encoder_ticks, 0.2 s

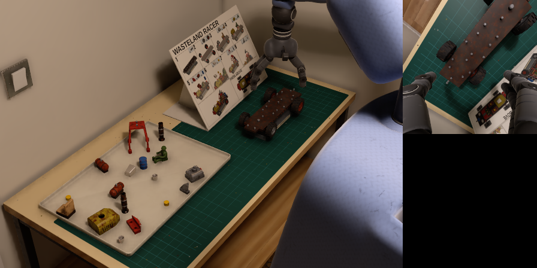R joints 99 50 -116 66 -74 12 54, 881 -613 110, 1 0 -100, 61 79 0, 147, tips 0 -86 177, 15 84 178, -15 84 178. Torso joints 781. Base. Camera -299 648 1151, 63 -50 -59, -62 -78 -1
3169,2614,725,2794,1209,2189,2661,147,0,-86,177,15,84,178,-15,84,178,781,0,0,2048

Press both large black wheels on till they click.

3158,2628,749,2807,1199,2175,2801,147,0,-86,177,15,84,178,-15,84,178,788,0,0,2048
